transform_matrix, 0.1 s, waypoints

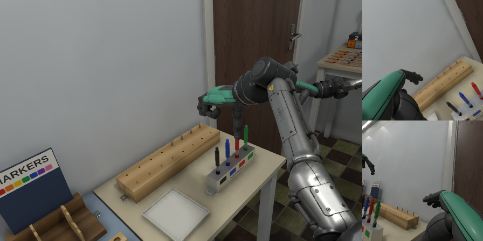R 488 -127 141, 31 79 -53, 69 19 70, 96, tips 15 -12 123, 21 106 124, 4 106 125, -13 107 122, -28 104 102. L 472 259 259, 24 -2 -97, -97 9 -24, 96, tips 15 12 123, 24 -106 124, 6 -106 125, -10 -40 66, -22 -39 59. Base. Camera 114 709 610, 64 -57 -51, -70 -70 -10
right matrix: -0.651 0.692 0.311 0.488 0.580 0.191 0.792 -0.127 0.488 0.696 -0.526 0.141; gripper: 0.096; thumb: 0.015 -0.012 0.123; index: 0.021 0.106 0.124; middle: 0.004 0.106 0.125; ring: -0.013 0.107 0.122; little: -0.028 0.104 0.102
left matrix: -0.095 -0.965 0.243 0.472 -0.995 0.092 -0.022 0.259 -0.001 -0.244 -0.970 0.259; gripper: 0.096; thumb: 0.015 0.012 0.123; index: 0.024 -0.106 0.124; middle: 0.006 -0.106 0.125; ring: -0.010 -0.040 0.066; little: -0.022 -0.039 0.059
base: 0.000 0.000 0.000

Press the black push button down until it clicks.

done
